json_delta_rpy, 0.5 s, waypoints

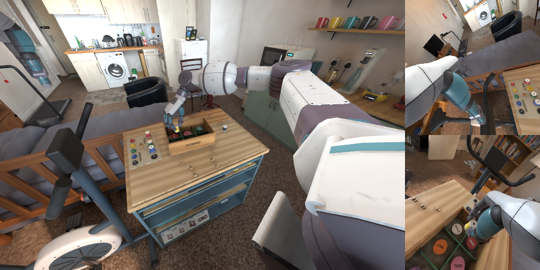R 715 -417 164, -1 0 -100, 15 99 0, 18, tips 21 39 153, 34 77 155, 9 79 155. L 831 -41 492, 0 0 -100, -100 0 0, 119, tips 22 14 152, 30 -130 154, 6 -130 154. Camera 180 -62 620, 52 -56 -64, -73 -68 0

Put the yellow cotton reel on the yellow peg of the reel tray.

{"right": {"position": {"x": 140.3, "y": 94.3, "z": -25.1}, "rotation": {"roll": -0.1, "pitch": -0.6, "yaw": -9.4}, "grip": 0.03, "thumb": {"thumb_x": 0.6, "thumb_y": 8.8, "thumb_z": -2.1}, "index": {"index_x": -0.8, "index_y": -4.4, "index_z": -1.3}, "middle": {"middle_x": -0.1, "middle_y": -3.2, "middle_z": -1.5}}, "left": {"position": {"x": 0.1, "y": 0.2, "z": -0.5}, "rotation": {"roll": 0.0, "pitch": 0.1, "yaw": 0.0}}}
